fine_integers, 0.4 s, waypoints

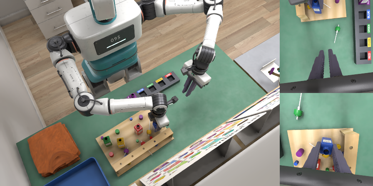R 511 5 68, 0 -1 -100, 99 -13 0, 33. L 474 197 171, 3 -21 -98, -100 -10 -1, 13. Base. Camera 836 -251 1178, -42 22 -88, 51 86 -3
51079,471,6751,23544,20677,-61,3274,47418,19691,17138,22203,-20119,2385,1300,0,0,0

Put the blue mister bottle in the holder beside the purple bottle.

50916,493,7782,23542,20673,-62,40,47394,19681,17119,22203,-20117,2386,1300,-14,-1,0
